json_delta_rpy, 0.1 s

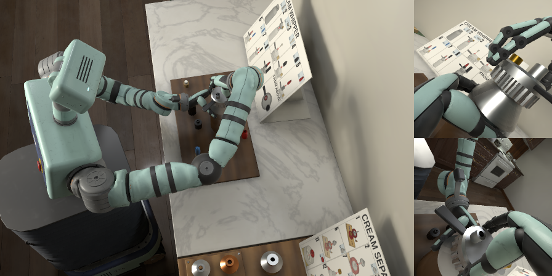R 575 -26 202, 0 2 -100, -35 94 2, 78, tips 13 -6 105, 18 85 105, 3 85 105. L 576 -22 133, 58 -81 -9, -81 -58 1, 78, tips 12 8 104, 18 -85 106, 3 -81 107. Base. Camera 235 -810 1469, 16 45 -88, 92 -38 -3

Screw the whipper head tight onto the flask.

{"left": {"position": {"x": -0.3, "y": 0.1, "z": 0.2}, "grip": 0.78}}
